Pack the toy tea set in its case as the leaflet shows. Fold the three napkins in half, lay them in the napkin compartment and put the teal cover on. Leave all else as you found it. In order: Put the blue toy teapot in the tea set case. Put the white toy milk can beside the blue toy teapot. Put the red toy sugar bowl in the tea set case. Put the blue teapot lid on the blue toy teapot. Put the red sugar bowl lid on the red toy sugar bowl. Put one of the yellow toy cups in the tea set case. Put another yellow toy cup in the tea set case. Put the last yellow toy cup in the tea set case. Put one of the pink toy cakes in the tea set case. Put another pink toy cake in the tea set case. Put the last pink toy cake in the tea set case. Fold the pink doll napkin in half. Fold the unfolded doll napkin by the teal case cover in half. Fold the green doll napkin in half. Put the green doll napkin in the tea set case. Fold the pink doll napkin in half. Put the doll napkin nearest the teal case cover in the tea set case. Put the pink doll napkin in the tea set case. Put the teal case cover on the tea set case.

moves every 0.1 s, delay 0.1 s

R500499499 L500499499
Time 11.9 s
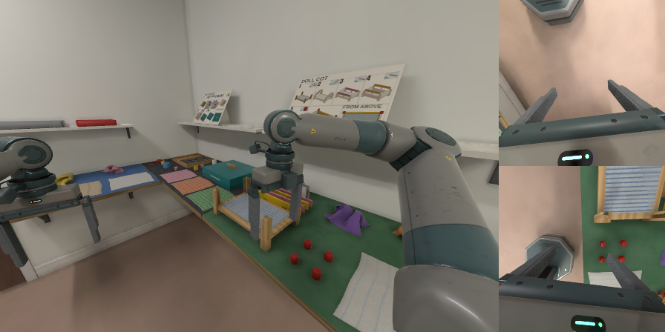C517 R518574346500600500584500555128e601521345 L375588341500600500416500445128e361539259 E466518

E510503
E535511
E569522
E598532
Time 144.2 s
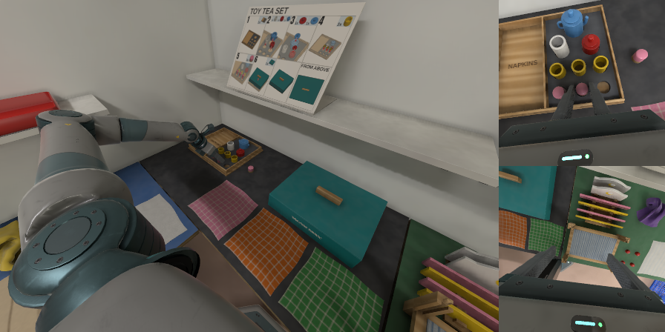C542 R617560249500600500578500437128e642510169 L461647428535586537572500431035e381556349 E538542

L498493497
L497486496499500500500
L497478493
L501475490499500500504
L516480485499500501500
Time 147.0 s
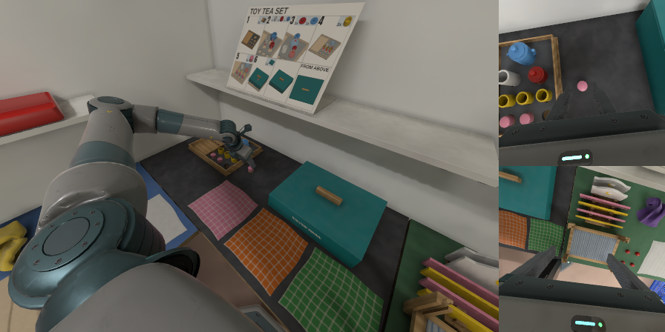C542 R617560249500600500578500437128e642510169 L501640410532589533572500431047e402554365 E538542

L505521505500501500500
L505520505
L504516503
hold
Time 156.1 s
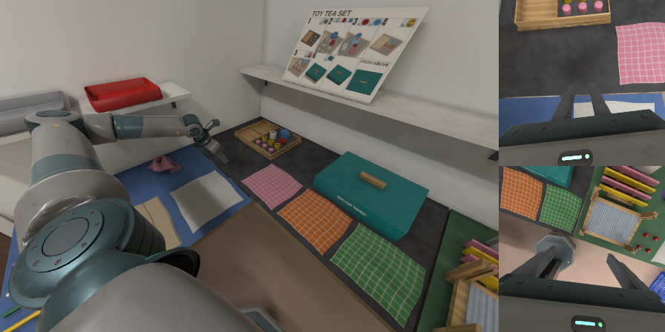C541 R618560249501600500578500437128e643510170 L469636416532589533571500430035e380556348 E538542

hold
hold
hold
hold
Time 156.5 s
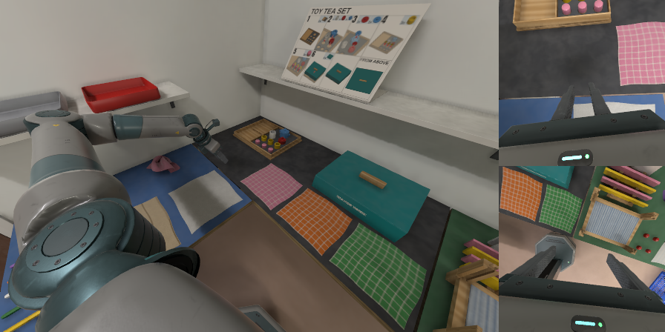C542 R617560249500600500578500437128e642510169 L468637415531589533571500430035e378555346 E538542

hold
hold
L500499499 E496501
E477503
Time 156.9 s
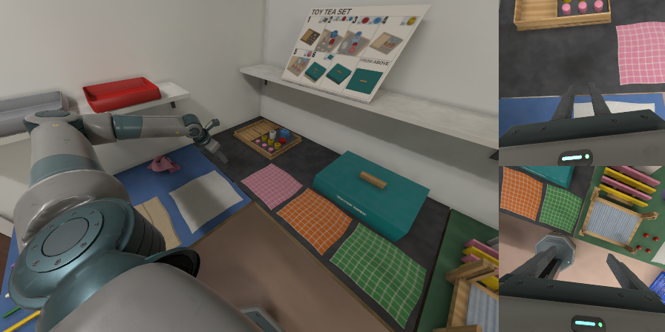C542 R617560249500600500578500437128e642510169 L468636415532589533571500430035e378555346 E538542

E450507
E428511
E427511
E447508
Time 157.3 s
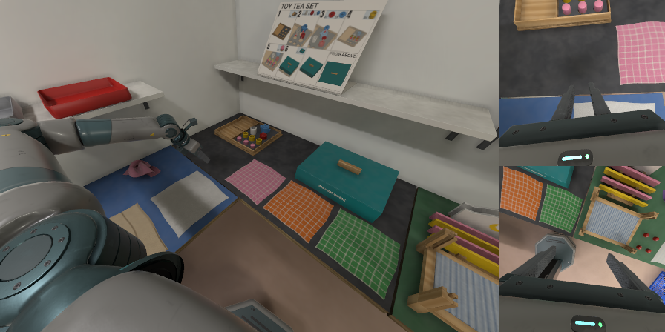C543 R613560268500600500587500451128e650509194 L438636408526589538582500443035e361555325 E529543

hold
hold
hold
hold
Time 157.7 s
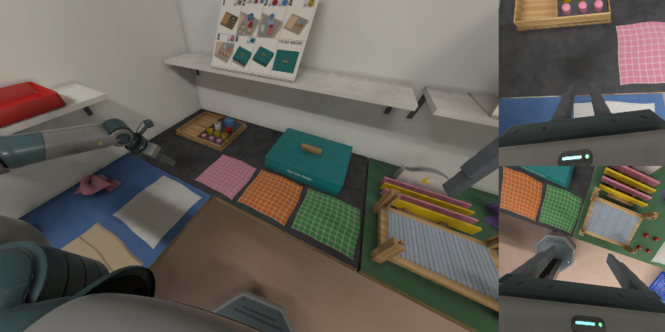C544 R604559288500600500594500467128e654509222 L407635394519589542591500458035e346554299 E518545

hold
hold
R494504505500503500497 L504499501500503501500
R486510513500507500491 L508499502499506503500
R476518524501512501500 L513500505499510505500
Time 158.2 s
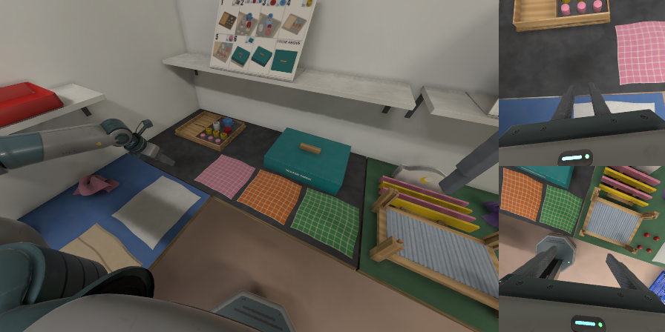C544 R603560290500600500594500466119e654508223 L407635394519589541590501457035e346554299 E518545

R469524531501516501493e487486537 L516501508498514507500
R465527535501519502500e483485543 L518501509498516507500
R464528536501519502494e481486546 L519501509498517507500
R464528537501519502500e479489548 L519500508498517507500
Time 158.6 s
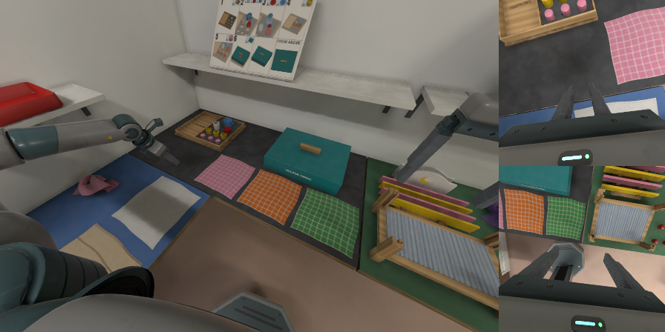C545 R592569302499600500585501448106e650503236 L413636397518592536581507442035e349554306 E518545

R464528537502519502494e477492549 L520500507498517507500
R463528537501520502500e475494549 L520500507498516506500
R463528537501520502494e474497549 L519501508498516506500
R463528537501520502500e472499549 L520501508498517505500
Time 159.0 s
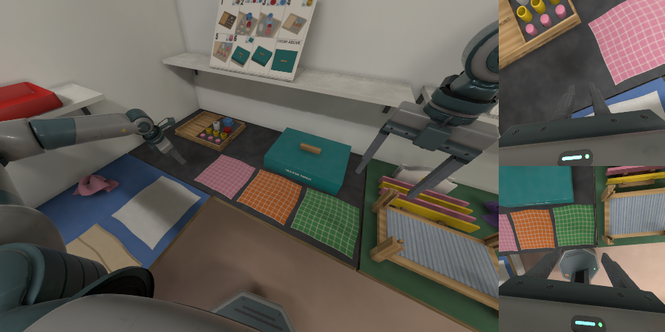C545 R579579315498600501570502429094e642499253 L420637400517594530567511426035e355552315 E518545

R464528537501519502493e471501547 L520500508498517505500
R464528537502519503500e469504546 L520500508498517505500
R464528537502519503494e468506545 L519500508498517505500
R464528537501519503500e466508545 L520500508498518505500
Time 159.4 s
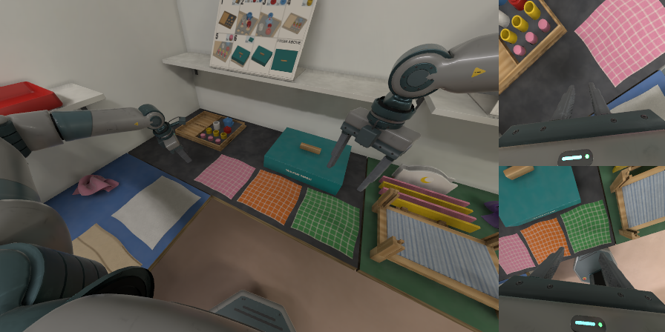C545 R566590329496600502551504414081e631499271 L427637403517596524549513413035e361551323 E518545

R464528538501519502494 L520501508497518505500
R463527538501520502500 L520501508497517504500
R463528537501520502494 L520501508498517504500
R464528537501519503500 L519500508498517503500
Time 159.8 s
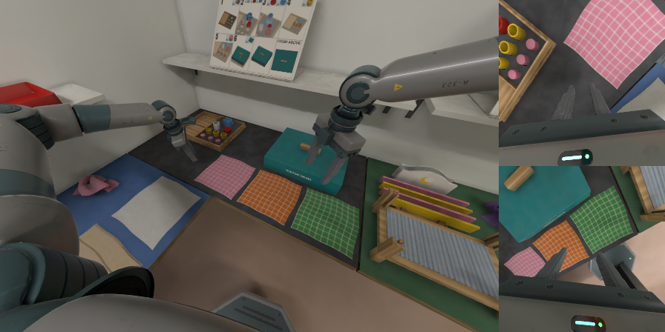C545 R553600343495600503529504404069e618502287 L434639406516597516527512405035e369551331 E518545

R464528537501519503493 L520500508498518503500
R464527538501519503500e459520534 L520500508498518503500
R464527538500520502494 L520501508498518503500
R463527538500520503500 L519501507497517503500
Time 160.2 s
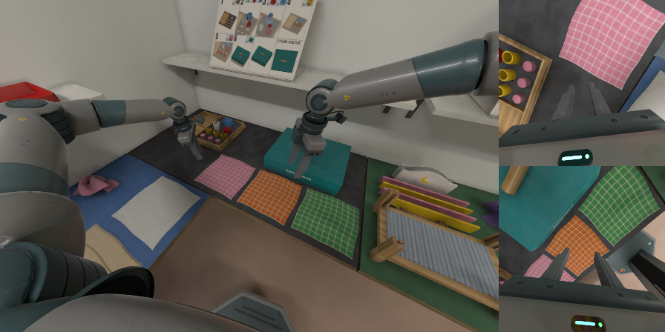C545 R540611357493600504505504400056e605509300 L441639409515598510505510401035e377551338 E518545

R464527537500519503494 L519500508497517502500
R464528537501519503500 L520500508497518502500
R464528538501519502494 L520500508498518501500
R463527538500520502500 L520500508498518501500e529503518
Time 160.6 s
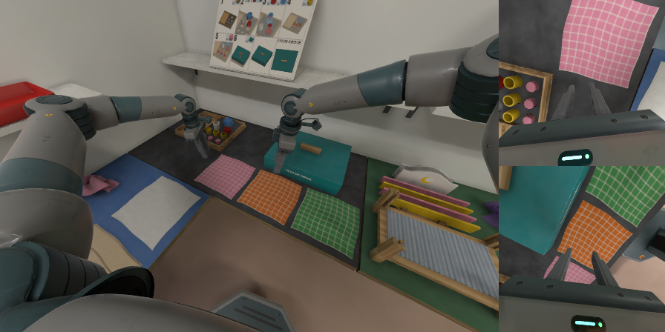C545 R527621371491599505481503402044e590518310 L448640412514599503482506402035e386552344 E518545

R463527538500519503493 L520501508498517501500e531502518
R464527538500519503500 L520501508497518501500
R465528537500519503500 L520501508497517501500
R468532534501514502500e452554512 L521505509498515500500
